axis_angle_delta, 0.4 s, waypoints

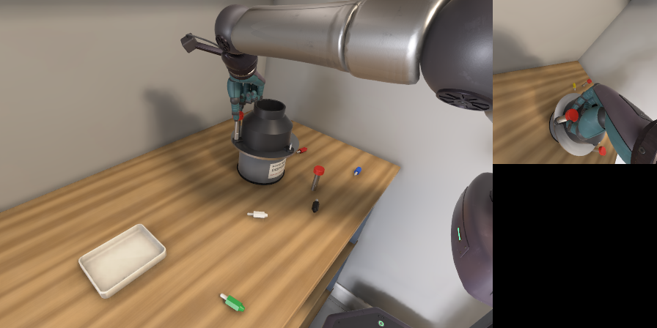R 655 33 193, 0 -1 -100, 36 -93 1, 11, tips 15 29 124, 15 65 125, 7 43 72, -10 40 64, -21 39 58. Base. Camera 307 546 483, 42 -70 -58, -82 -56 8

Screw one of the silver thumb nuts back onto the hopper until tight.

position: 0.0 0.1 0.1; rotation: 0.00 -0.03 -1.00 11.3; gripper: 0.0; thumb: 0.3 2.3 -0.7; index: 0.4 -2.2 -0.8; middle: 0.0 0.0 -0.4; ring: 0.0 0.0 -0.4; little: 0.1 0.1 -0.4
base: 0.0 0.0 0.0
